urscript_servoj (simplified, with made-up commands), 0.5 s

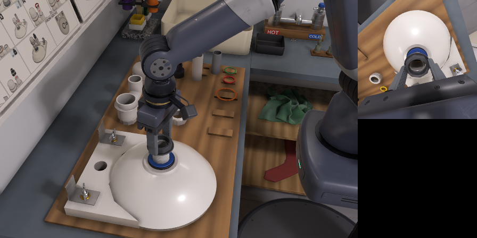R joints -21 40 80 0 59 -144, 517 175 922, 0 0 -100, 26 97 0, 53. Torso joints 490. Base. Camera 364 744 1494, 14 -75 -65, -98 -21 2
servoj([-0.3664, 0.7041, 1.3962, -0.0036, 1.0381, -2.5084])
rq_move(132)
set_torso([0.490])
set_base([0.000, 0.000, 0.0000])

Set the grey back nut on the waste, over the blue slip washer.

servoj([-0.3666, 0.7470, 1.4167, -0.0039, 0.9749, -2.5080])
rq_move(150)
set_base([0.000, 0.000, 0.0001])
